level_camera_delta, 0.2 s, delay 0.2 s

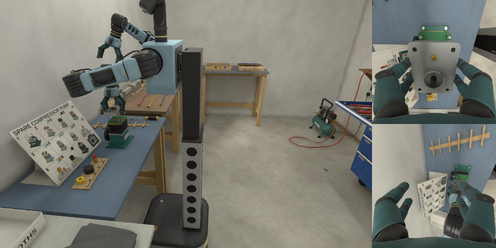R -450 193 1320, -38 92 -6, 92 38 -13, 93, tips 18 -55 131, 19 55 131, -19 55 131, -19 -55 131. L -410 447 1172, 0 100 0, 99 0 -12, 76, tips 19 45 131, 19 -46 131, -19 -46 131, -19 45 131. Base. Camera 667, 0 42 91, 100 0 0

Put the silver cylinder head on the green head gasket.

R500500500500500500501t500500500i500500500m500500500r500500500 L502502505500500500485t500477498i500535495m500535495r500466495 B500500500
